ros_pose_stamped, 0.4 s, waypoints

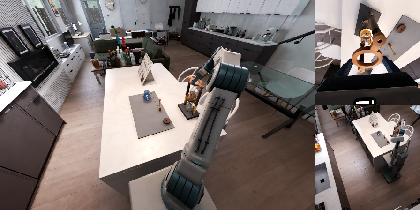R 569 -376 320, 39 17 -90, -42 91 -1, 90. Base. Head -19 42. Camera 2 123 714, 70 -24 -67, -32 -95 0
pose: {position: {x: 0.5686, y: -0.3759, z: 0.3199}, orientation: {x: -0.210, y: 0.953, z: 0.042, w: 0.215}}
gripper: {position: 0.0900}
base: {forward: 0.0000, left: 0.0000, turn_left: 0.000}
head: {pan: -0.329, tilt: 0.740}

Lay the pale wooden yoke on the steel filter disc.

pose: {position: {x: 0.5686, y: -0.3759, z: 0.3179}, orientation: {x: -0.209, y: 0.953, z: 0.042, w: 0.215}}
gripper: {position: 0.0800}
base: {forward: -0.0001, left: 0.0000, turn_left: -0.001}
